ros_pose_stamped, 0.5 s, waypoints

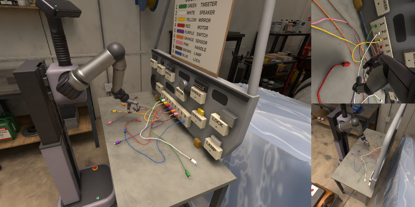R 408 -68 86, 4 -32 -95, 99 12 0, 15, tips 14 20 91, 14 59 91, 5 36 63, -9 33 56. Base. Camera 177 -981 673, 34 81 -48, 93 -37 3
pose: {position: {x: 0.4077, y: -0.0680, z: 0.0859}, orientation: {x: 0.655, y: 0.738, z: -0.106, w: 0.123}}
gripper: {position: 0.0153}
thumb: {thumb_x: 0.0138, thumb_y: 0.0198, thumb_z: 0.0905}
index: {index_x: 0.0142, index_y: 0.0592, index_z: 0.0914}
middle: {middle_x: 0.0055, middle_y: 0.0363, middle_z: 0.0626}
ring: {ring_x: -0.0085, ring_y: 0.0334, ring_z: 0.0555}
base: {forward: 0.0000, left: 0.0000, turn_left: 0.000}

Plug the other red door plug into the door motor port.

pose: {position: {x: 0.4281, y: -0.0608, z: 0.0801}, orientation: {x: 0.413, y: 0.864, z: -0.122, w: 0.261}}
thumb: {thumb_x: 0.0140, thumb_y: 0.0192, thumb_z: 0.0904}
index: {index_x: 0.0143, index_y: 0.0585, index_z: 0.0912}
middle: {middle_x: 0.0055, middle_y: 0.0363, middle_z: 0.0629}
ring: {ring_x: -0.0085, ring_y: 0.0333, ring_z: 0.0555}
base: {forward: 0.0000, left: 0.0000, turn_left: 0.001}
